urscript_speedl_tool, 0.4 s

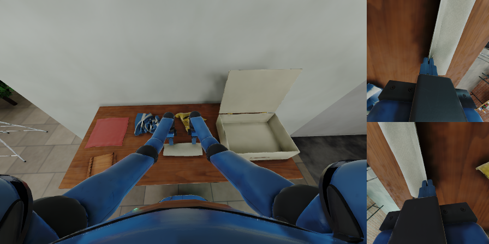R 79 832 429, 1 93 -36, -4 36 93, 2. L -91 832 421, 1 94 -35, 4 -35 -93, 2. Base. Camera 874, 0 80 60, 100 0 0

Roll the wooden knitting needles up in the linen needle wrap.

speedl(in_tool([0.000, 0.009, 0.001, -0.03, 0.00, 0.00]), a=5) # right
rq_move(242) # right
speedl(in_tool([0.001, -0.008, 0.002, 0.01, 0.00, 0.00]), a=5) # left
rq_move(243) # left
set_base([0.000, 0.000, 0.000])
